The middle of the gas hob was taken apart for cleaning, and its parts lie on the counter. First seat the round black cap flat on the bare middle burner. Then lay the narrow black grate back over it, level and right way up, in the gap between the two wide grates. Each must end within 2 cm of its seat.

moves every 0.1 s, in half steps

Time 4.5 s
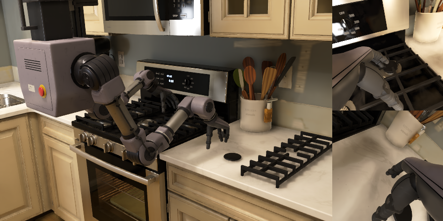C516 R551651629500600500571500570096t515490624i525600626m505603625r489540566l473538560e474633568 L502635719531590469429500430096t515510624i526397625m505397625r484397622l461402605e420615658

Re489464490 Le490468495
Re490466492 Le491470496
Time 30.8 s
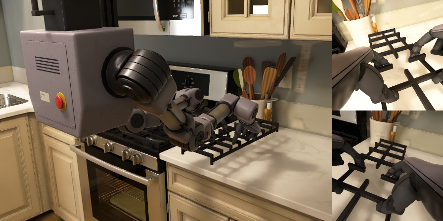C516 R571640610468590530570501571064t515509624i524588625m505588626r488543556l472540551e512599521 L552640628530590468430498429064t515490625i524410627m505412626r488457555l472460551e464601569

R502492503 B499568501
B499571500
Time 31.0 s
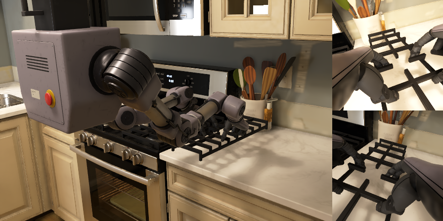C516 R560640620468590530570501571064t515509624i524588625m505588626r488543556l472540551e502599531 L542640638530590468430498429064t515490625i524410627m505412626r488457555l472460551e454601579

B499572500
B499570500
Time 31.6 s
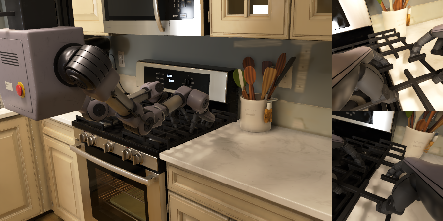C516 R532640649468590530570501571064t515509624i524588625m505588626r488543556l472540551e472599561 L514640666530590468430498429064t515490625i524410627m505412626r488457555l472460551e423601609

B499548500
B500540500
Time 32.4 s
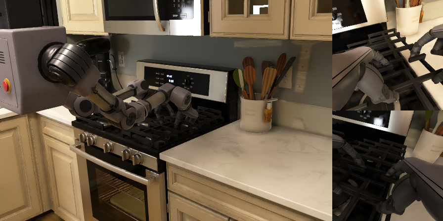C516 R515640666468590530570501571064t515509624i524588625m505588626r488543556l472540551e456599577 L496640684530590468430498429064t515490625i524410627m505412626r488457555l472460551e408601625

B504534500
B506545500
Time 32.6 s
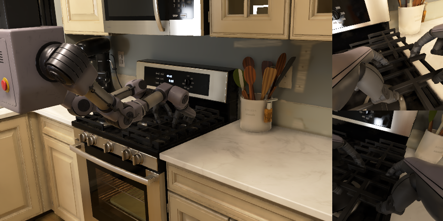C516 R512640669468590530570501571064t515509624i524588625m505588626r488543556l472540551e452599582 L494640687530590468430498429064t515490625i524410627m505412626r488457555l472460551e404601630

B506553500
B507560500
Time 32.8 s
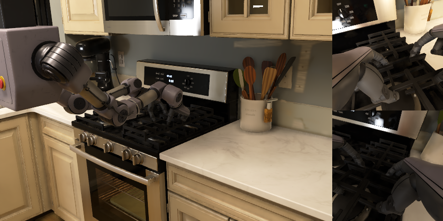C516 R506640677468590530570501571064t515509624i524588625m505588626r488543556l472540551e446599590 L487640695530590468430498429064t515490625i524410627m505412626r488457555l472460551e397601638

B508566500
B509569501
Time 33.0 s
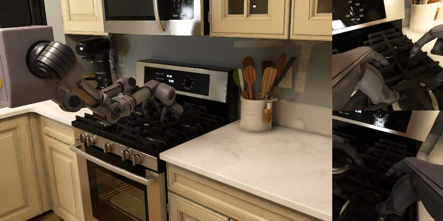C516 R496640690468590530570501571064t515509624i524588625m505588626r488543556l472540551e437599601 L477640708530590468430498429064t515490625i524410627m505412626r488457555l472460551e389601649

B508569501
Rt504534494m500482496 B508567500
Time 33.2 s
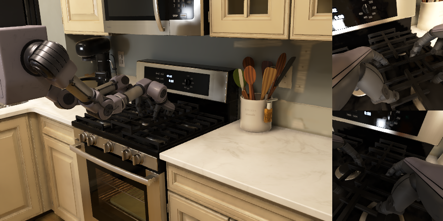C516 R486640703468590530570501571064t515509624i524588625m505588626r488543556l472540551e429599613 L468640720530590468430498429064t515490625i524410627m505412626r488457555l472460551e380601660

B508566500
B508561500
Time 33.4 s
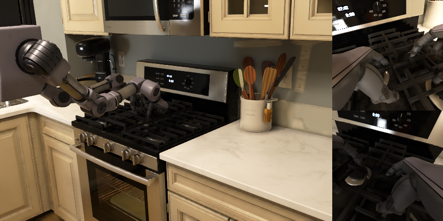C516 R478640713468590530570501571064t515509624i524588625m505588626r488543556l472540551e420599624 L459640731530590468430498429064t515490625i524410627m505412626r488457555l472460551e371601671

B507554500
B505546500
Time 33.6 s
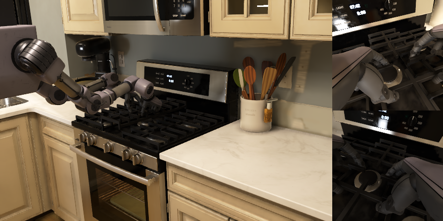C516 R470640723468590530570501572064t515509624i524588625m505588626r488543556l472540551e413599633 L452640741530590468430498429064t515490625i524410627m505412626r488457555l472460551e364601681

B504536500
B503525500
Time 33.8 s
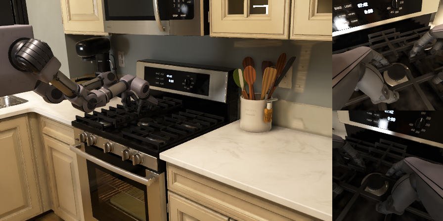C516 R467640728468590530570501572064t515509624i524588625m505588626r488543556l472540551e408599639 L448640746530590468430498429064t515490625i524410627m505412626r488457555l472460551e359601687

B502514500
hold
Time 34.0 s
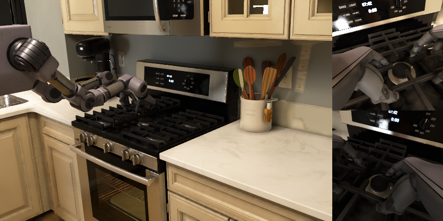C516 R463640732468590530570501572064t515509624i524588625m505588626r488543556l472540551e406599642 L445640750530590468430498429064t515490625i524410627m505412626r488457555l472460551e357601690

hold
hold
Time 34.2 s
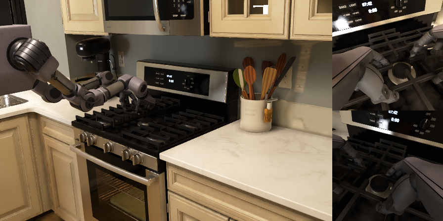C516 R464640732468590530570501572064t515509624i524588625m505588626r488543556l472540551e406599642 L445640750530590468430498429064t515490625i524410627m505412626r488457555l472460551e357601690

hold
hold
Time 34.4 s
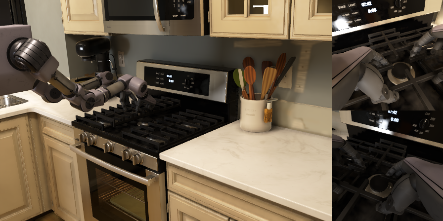C516 R464640732468590530570501572064t515509624i524588625m505588626r488543556l472540551e406599642 L445640749530590468430498429064t515490625i524410627m505412626r488457555l472460551e357601690

hold
hold
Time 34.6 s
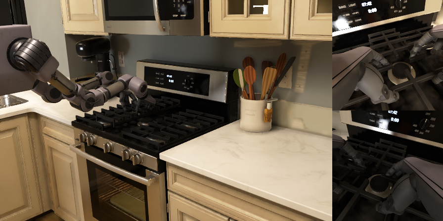C516 R464640732468590530570501572064t515509624i524588625m505588626r488543556l472540551e406599642 L445640750530590468430498429064t515490625i524410627m505412626r488457555l472460551e357601690

R515498505 L513498509500500500500
R527502509 L525504513501500497500i500510501
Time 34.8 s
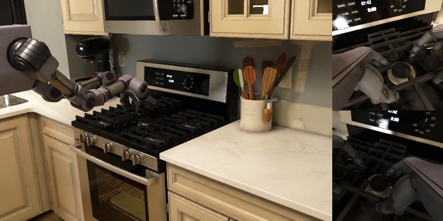C516 R465641732468590530570501572064t515509624i524588626m505588626r488543556l472540551e406598642 L446641750529590467430497429064t515490625i524410627m505412626r488457555l472460551e358600691

R540506515501502497500 L538508516
R543508516501502494500 L541512517504500495500
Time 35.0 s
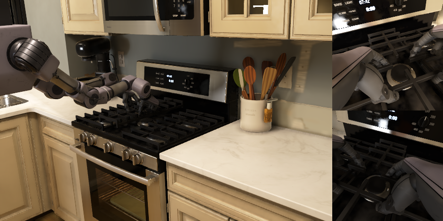C516 R469642734469590530570501571064t515509624i524588626m505588626r488543556l472540551e410595643 L450642751530589467429498429064t515490625i524410627m505412626r488457555l472460551e360597693

R530516510 L529518513
R516522507 L514522508
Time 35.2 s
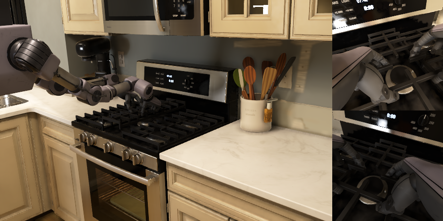C516 R471645734470590530570500571064t515509624i524588626m505588626r488543556l472540551e413593644 L453645752531589467429499429064t515490625i524409627m505412626r488457555l472460551e362593696

R506530501 L505530504
R504534502 L502534503
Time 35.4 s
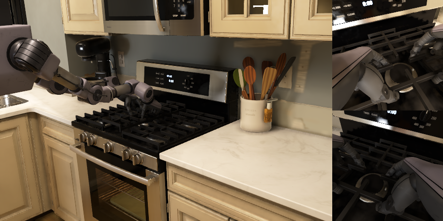C516 R471649734470590530570500571064t515509625i524588626m505588626r488543556l472540551e414591644 L453649752531589467429499429064t515490625i524410627m505412626r488457555l472460551e362592697

R504530502 L503532505
R505526504 L503526505
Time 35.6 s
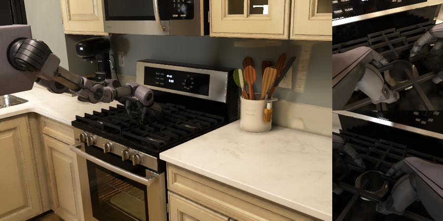C516 R471653734470590530570500571064t515509625i524588626m505588626r488543556l472540551e415590645 L453653752531589467429499429064t515490625i524410627m505412626r488457555l472460551e362591698

R505520504 L503520505
R504514502 L503514505505498497500
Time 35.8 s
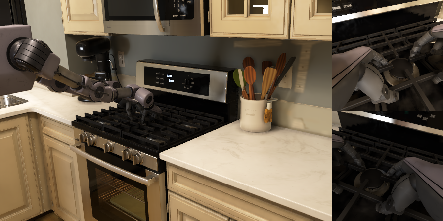C516 R471655734470590530570500571064t515508624i524588626m505588626r488543556l472540551e416589645 L452655752531589467429499429064t515490625i524410627m505412626r488457555l472460551e363590699

L503504505
R506498501
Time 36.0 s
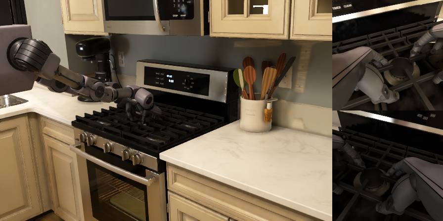C516 R471656734470590530570499571064t515508624i524588626m505588625r488543556l472540551e417588646 L453656752532589469430500429064t515490625i524410627m505412626r488457555l472460551e363590698

hold
hold
R504502502t502526496i499485499m500487497 L504502502500500500500t502476496i500507500m500516496
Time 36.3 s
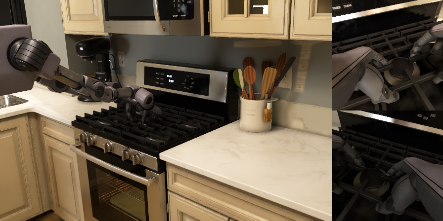C516 R471656734470590530570499571064t515508625i524588626m505588625r488543556l472540551e417588646 L453656752532590469429500429064t515490625i524410627m505412626r488457555l472460551e363590698

Rt501509499i500495500m500495499 Lt501492499i500503500m500506499
Rt499500500i500501500m500501500 Lt500501500i500499500m500499500
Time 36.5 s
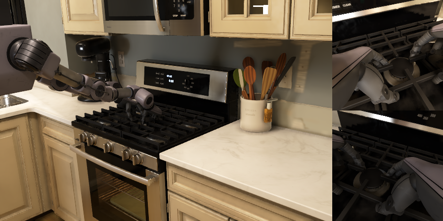C516 R471656735470590530570499571065t515507624i524587625m505587625r488543556l472540551e417588646 L453656752531589468429499429064t515490624i524410627m505413625r488457555l472460551e363588699

Rt500501500
Rt500501500i500502500m500502500 Li500498500m500498500
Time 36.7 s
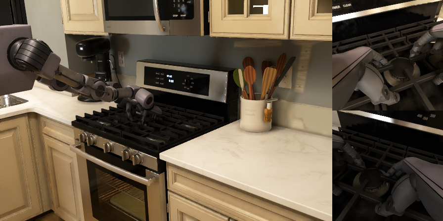C516 R471656735470590531570499571068t515505624i524588625m505588625r488543556l472540551e417588646 L453656752531589468429499429067t515493624i524409627m505412626r488457555l472460551e363589699

Rt500501500m500502500 Lt500499500
Rt500499500i500503500m500504500 Lt500501500i500498500m500497500
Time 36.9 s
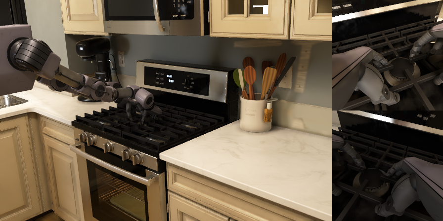C516 R471656735470590531570499571069t515505624i524589625m505589625r488543556l472540551e417588646 L453656752532589468429500429069t515493624i525408627m505411626r488457555l472460551e363589699

Rt500494500i501507500m500508500r500499503l500499502 Lt500503500i500498500m500496500
Rt500493500m500510500r500499505l500498505
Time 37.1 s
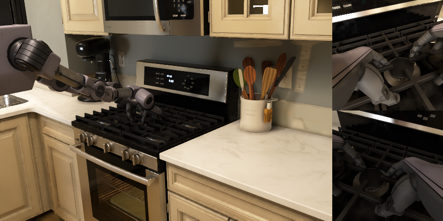C516 R472656735471590531570499571074t515503624i525592626m505592625r488543556l472540552e417588646 L453656753532589469429500429072t515494624i525407627m505409626r488457555l472460551e363589699

Rt500495500i500503500m500508500r500499505l501498506 L500500500
R500498500i500501500m500507499r500499506l500499505 L500498500t500504500i500496500m500498500r500502503l500501503
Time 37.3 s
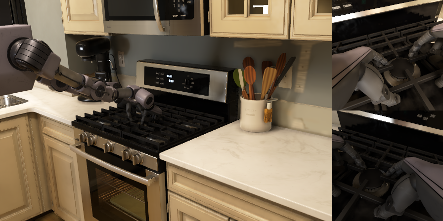C516 R472656735471591531570499571082t515499624i525596626m505597625r488542559l473539554e417588646 L453656753532590469429500429074t515496624i525406627m505407626r488457555l472460551e363589699

R500490500t500497500i500504500m500508499r500499505l500499504 L500488500t500509500i501491498m500495500r500503506l500501504
R500476500t500496500i500505500m500509499r500499504 L501476502t500510500i501491498m500494500r500502507l500501504
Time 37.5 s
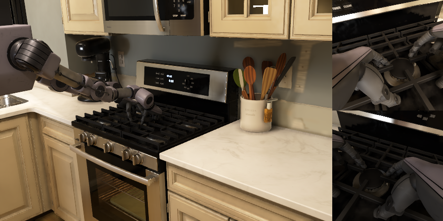C516 R472655735471591531570499571087t515498624i525597626m505602625r489541564l473538558e417588646 L453656753532590469430500429081t515499625i525402627m505405626r488458558l473461553e363590698

R500460500i500503500m500504500 L500460500i501493498r500502506l500501505
R499446498i500499500m500497501 L497448499r500501505
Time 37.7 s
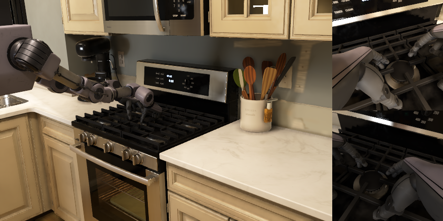C516 R472653735471591531570499571093t515495624i525600625m505606625r489541565l473537559e415591645 L453653753532590469430500429091t515505624i526397625m505402626r489459561l473461555e362591697

R502436485i500499500m500494501r500500501 L485438502l500501504
R503432467m500494501 L468434506
